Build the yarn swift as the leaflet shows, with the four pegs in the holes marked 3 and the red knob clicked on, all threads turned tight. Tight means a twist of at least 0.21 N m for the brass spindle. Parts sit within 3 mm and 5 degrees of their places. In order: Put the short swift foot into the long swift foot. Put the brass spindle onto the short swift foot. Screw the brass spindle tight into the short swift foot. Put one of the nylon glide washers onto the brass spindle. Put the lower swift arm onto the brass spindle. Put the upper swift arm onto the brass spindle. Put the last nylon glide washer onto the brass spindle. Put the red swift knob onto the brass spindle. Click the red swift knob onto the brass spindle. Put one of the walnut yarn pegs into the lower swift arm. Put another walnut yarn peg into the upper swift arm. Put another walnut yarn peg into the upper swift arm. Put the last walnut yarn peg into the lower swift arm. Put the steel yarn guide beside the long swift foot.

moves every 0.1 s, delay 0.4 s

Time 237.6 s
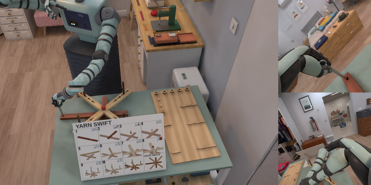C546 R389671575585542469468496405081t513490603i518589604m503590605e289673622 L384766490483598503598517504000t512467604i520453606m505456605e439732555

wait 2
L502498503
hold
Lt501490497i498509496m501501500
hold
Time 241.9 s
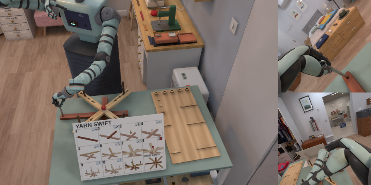C546 R389671575585542469468496405081t513490603i518589604m503590605e289673622 L385766490483599497598517505000t512467605i520453606m505456605e441737557

hold
L500500501
L500501501
L500501502
L501501502
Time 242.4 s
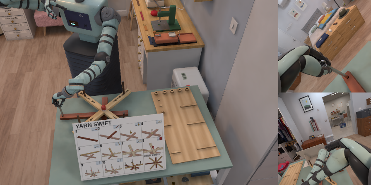C546 R389671575585542469468496405081t513490603i518589604m503590605e289673622 L385766490484599496599516505000t512467605i520453606m505456605e441737557

L501502502
L501502502
L501502502500501500500
L501503502
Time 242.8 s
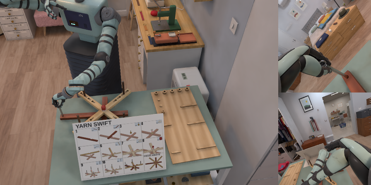C546 R389671575585542469468496405081t513490603i518589604m503590605e289673622 L384767490484599497599516506000t512467605i520453606m505456605e441737557

L500503502499501501500
L500502502
L501500502t502491497m500501499
hold
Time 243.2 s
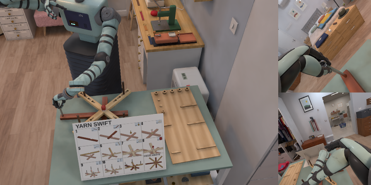C546 R389671575585542469468496405081t513490603i518589604m503590605e289673622 L385769490484599497599516505000t512467605i520453606m505456605e441738557

hold
hold
hold
L501499502t501493497i499507497
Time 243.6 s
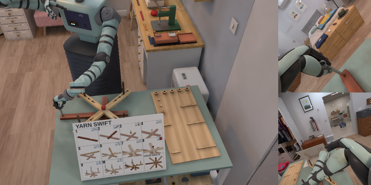C546 R389671575585542469468496405081t513490603i518589604m503590605e289673622 L385771490483598496598517504000t512467605i520453606m505456605e441738558

Lt500498499i500502499m500501500
Lt500501500i500499500m500499500
Lt500501500i499498500m500498500
Lt500502500i499498500m500497500
Lt500502500i499498500m500497500
Lt500505500i500495500m500493500
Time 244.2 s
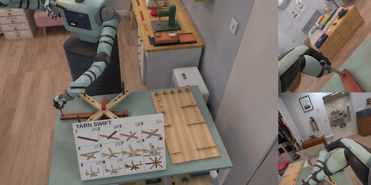C546 R389671575585542469468496405081t513490603i518589604m503590605e289673622 L385771490483598496598517504001t512468604i520453605m505456605e441739558

Lt501510500i500491500m500489500
Lt501508500i500493500
hold
Lm500498500
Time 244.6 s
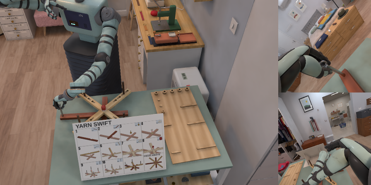C546 R389671575585542469468496405081t513490603i518589604m503590605e289673622 L385771490483598496598517504006t512470605i520450606m505453605e441739558

hold
L500496501
L500487501
L500476502
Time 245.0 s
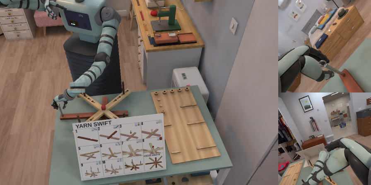C546 R389671575585542469468496405081t513490603i518589604m503590605e289673622 L385771490483598496598517504023t513478605i520442606m505443605e441739558

L500465502
L502458501
L512457499
L523460497
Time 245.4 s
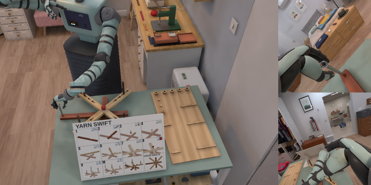C546 R389671575585542469468496405081t513490603i518589604m503590605e289673622 L385769490483598496598517504024t513479605i520442606m505442605e441738557

L532466498
L538473501
L539485509
L535496516
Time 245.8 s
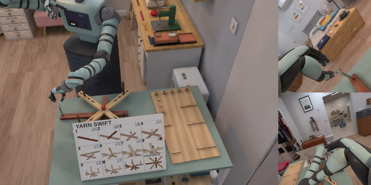C546 R389671575585542469468496405081t513490603i518589604m503590605e289673622 L387753490483599496598517504024t513479605i520442606m505442605e443732555

L524506514
L514512508
L506509504
hold
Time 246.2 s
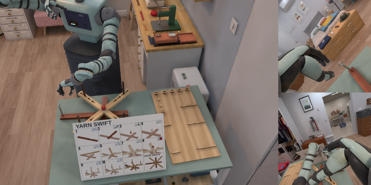C546 R389671575585542469468496405081t513490603i518589604m503590605e289673622 L402742490483598495598517504024t513479605i520442606m505442605e453731554

hold
hold
L495491501t500501500i500499500m500499500
L489484499501500499500
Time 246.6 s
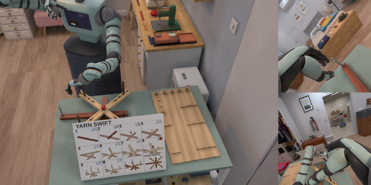C546 R389671575585542469468496405081t513490603i518589604m503590605e289674622 L410746494483598496598517504024t513479605i520442606m505442605e459737556

L477487496501500498500
L466494494501501498500
L460505494501501498500
L460515495501500497500
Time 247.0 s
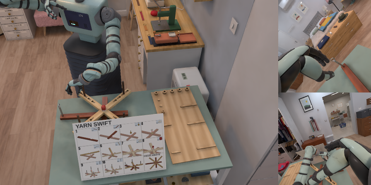C546 R389671575585542469468496405081t513490603i518589604m503590605e289673622 L409745494483598496598517504024t513479605i520442606m505442605e458736556

L468522499500500497500
L477525503500500498500
L486523504500500499500
L493517503
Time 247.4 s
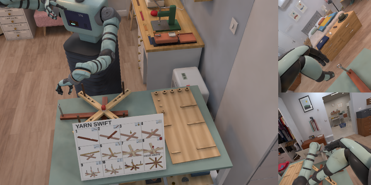C546 R389671575585542469468496405081t513490603i518589604m503590605e289673622 L396743491486599499599514503026t513480605i520441606m505441605e448728553

L498508502
hold
hold
hold
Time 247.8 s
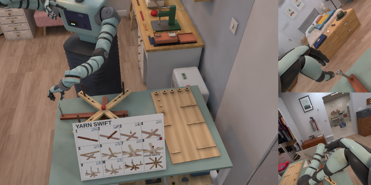C546 R389671575585542469468496405081t513490603i518589604m503590605e290673622 L385754490490599500599510503026t513480605i520441606m505441605e440728554

L500505502
L500513502
L500519502
L500522501499500500500
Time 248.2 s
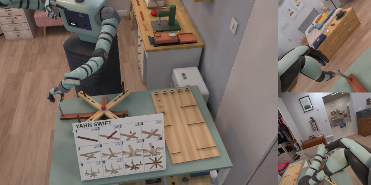C546 R389671575585542469468496405081t513490603i518589604m503590605e289673622 L384756490490599500599510503026t513480605i520441606m505441605e439729554

L501521501
L501517502t500496500i500505499m500503500
L501512502t500494500i500507499m500505500
L500507502
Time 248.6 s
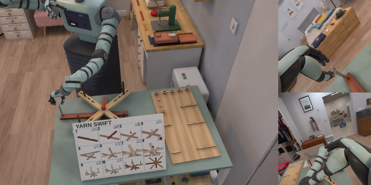C546 R389671575585542469468496405081t513490603i518589604m503590605e289673622 L384763490490599500599510503026t513480605i520441606m505441605e439731555

Lt500495500i500505500m500505500
L501499502t500495500i500504500m500505500
L501498502t500495500i500504500m500505500
Lt500495500i500505500m500505500
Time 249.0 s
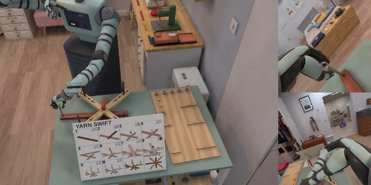C546 R389671575585542469468496405081t513490603i518589604m503590605e289673622 L384771490489599500599511503018t513476605i520446605m505445605e439733556

Lt500495500i500504500m500505500
Lt500495500i500505500m500505500
Lt500497499i500501500m500501500
Lt500493497i499502499m500502498
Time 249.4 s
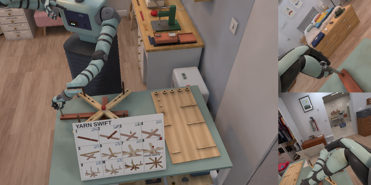C546 R389671575585542469468496405081t513490603i518589604m503590605e289673622 L384771490490599499599510503007t513471605i520451605m505450605e438733556

Lt501489495i499504498m500504497
Lt501488496
Li499506498m500506498
hold
Lm499506497
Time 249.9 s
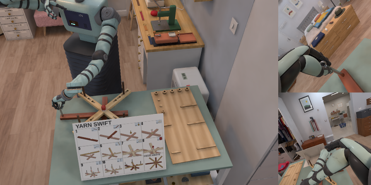C546 R389671575585542469468496405081t513490603i518589604m503590605e289673622 L384771490490599499599510503004t513469605i520453606m505452606e438733556

hold
L500498502500497500500
L500498502500494500500
hold
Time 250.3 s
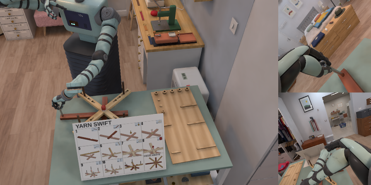C546 R389671575585542469468496405081t513490603i518589604m503590605e289673622 L384771490490599499599510503002t513467604i520454605m506452606e438733556

Lt500492497i499504498m500504498
Lt500497499i500501499m500501499
Lt500501500i500499500m500499500
Lt500501500i500499500m500499500
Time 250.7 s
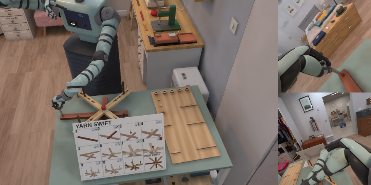C546 R389671575585542469468496405081t513490603i518589604m503590605e289673622 L384771490490599499599510507001t513467604i520454605m505453605e439735556

Lt500502500i500498500m500498500
Lt500502500i500497500m500498500
Lt500506500i500494500m500494500
Lt500511500i499490500m500489500
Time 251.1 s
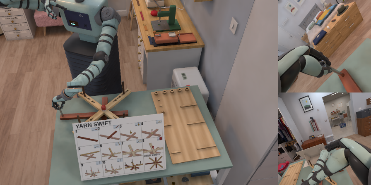C546 R389671575585542469468496405081t513490603i518589604m503590605e289673622 L384772490490599499599510508003t513468605i521453605m505452605e440736557

Lm500492500
Lt500506500
Li500498500
hold
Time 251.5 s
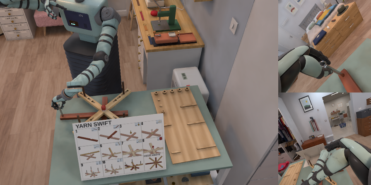C546 R389671575585542469468496405081t513490603i518589604m503590605e289673622 L384771490490599499599510508011t513472605i521448605m505448605e440736557

Lm501500500
hold
hold
L501496502
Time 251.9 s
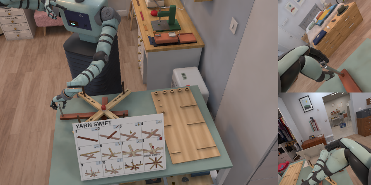C546 R389671575585542469468496405081t513490603i518589604m503590605e289673622 L384771490490599499599510508026t513480605i520441605m505441605e440736557

L501492502
L500487502
L500483502
L501478502
L501475502
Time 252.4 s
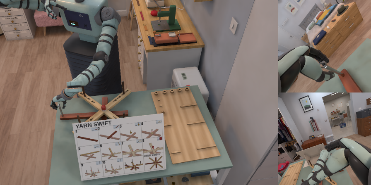C546 R389671575585542469468496405081t513490603i518589604m503590605e289673622 L384771490490599499599510508026t513480605i520441605m506441605e440736557

L500475502
L500478502
L500486501
hold
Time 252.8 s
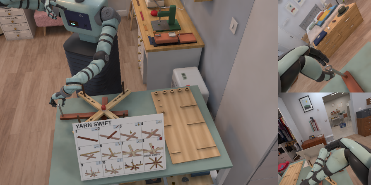C546 R389671575585542469468496405081t513490603i518589604m503590605e289673622 L384765490490599499599510508026t513480605i520441605m506441605e440734556

hold
L501499502
hold
L501496502
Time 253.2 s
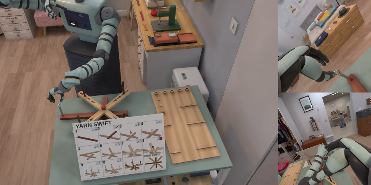C546 R389671575585542469468496405081t513490603i518589604m503590605e289673622 L384756490490599499599510508026t513480605i520441605m506441605e440731555

L500487502
L500477503
L499467509
L498461516
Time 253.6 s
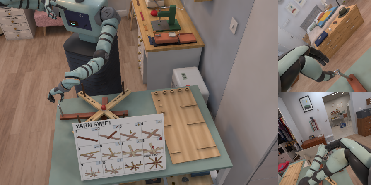C546 R389671575585542469468496405081t513490603i518589604m503590605e289673622 L384756490490599499599510508026t513480605i520441605m506441605e440731555

L497464525
L495468531
L496469522
L498470506
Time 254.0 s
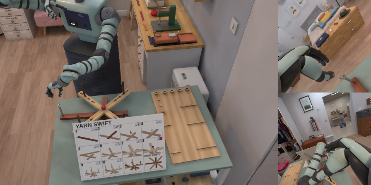C546 R389671575585542469468496405081t513490603i518589604m503590605e289673622 L383746492490599499599510508026t513480605i520441605m506441605e441729554

L502480485
L505492472
L506503475
L505509485
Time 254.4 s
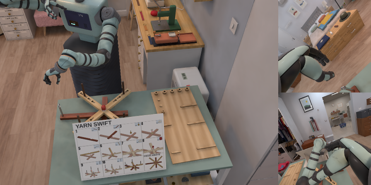C546 R389671575585542469468496405081t513490603i518589604m503590605e289673622 L382732502490599498599510508026t513480605i520441605m506441605e443729554

L503506494
hold
hold
hold
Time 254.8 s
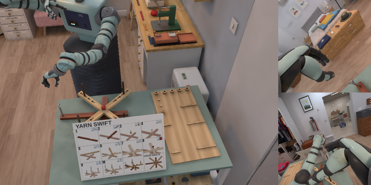C546 R389671575585542469468496405081t513490603i518589604m503590605e289673622 L384730491490599500599510508026t513480605i520441605m506441605e440718551

hold
hold
L500499501
hold
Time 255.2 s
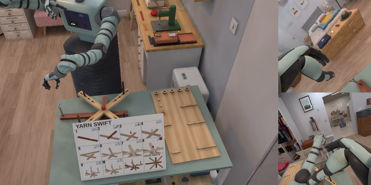C546 R389671575585542469468496405081t513490603i518589604m503590605e290673622 L384731490490599499599510508026t513480605i520441605m506441605e439717551

hold
hold
hold
hold
hold
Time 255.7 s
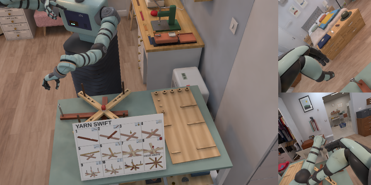C546 R389671575585542469468496405081t513490603i518589604m503590605e289673622 L384731490490599499599510508026t513480605i520441605m506441605e439717551

hold
hold
hold
hold
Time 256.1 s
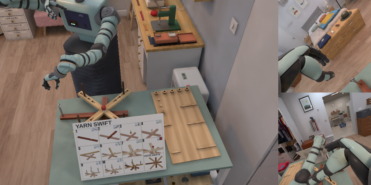C546 R389671575585542469468496405081t513490603i518589604m503590605e289673622 L384731490490599499599510508026t513480605i520441605m506441605e439717551

hold
hold
hold
hold
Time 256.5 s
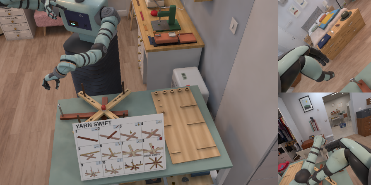C546 R389671575585542469468496405081t513490603i518589604m503590605e289673622 L384731490490599499599510508026t513480605i520441605m506441605e439717551

done
